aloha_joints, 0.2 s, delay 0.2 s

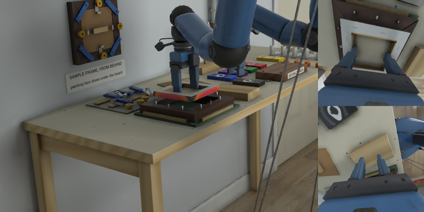R joints 1 4 107 0 -111 -82, 451 -219 87, 0 0 -100, -99 15 0, 36. L joints -27 15 91 0 -106 -149, 474 14 76, 0 0 -100, 8 -100 0, 79. Torso joints 726. Base. Camera -622 1230 500, 68 -68 -28, -72 -70 -6
[-0.472, 0.255, 1.591, 0.002, -1.849, -2.592, 0.84, 0.009, 0.066, 1.873, 0.000, -1.937, -1.431, 0.38, 0.726, 0.000, 0.000, 0.000]

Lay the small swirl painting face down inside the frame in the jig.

[-0.472, 0.253, 1.580, 0.001, -1.835, -2.590, 0.87, 0.007, 0.063, 1.875, -0.001, -1.934, -1.434, 0.38, 0.726, 0.000, 0.000, 0.000]
